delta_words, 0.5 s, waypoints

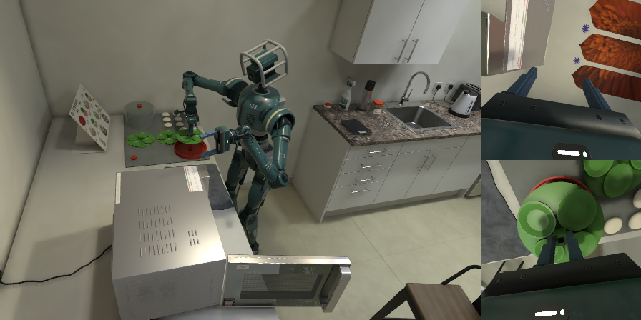R -192 1013 1631, 1 100 0, -30 0 95, 23. L -76 748 1101, -83 9 -55, -9 -100 -3, 88. Base. Camera 2056, 7 59 81, 99 -11 0

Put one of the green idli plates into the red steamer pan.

R down 23 close 13 L right 0 B500500500
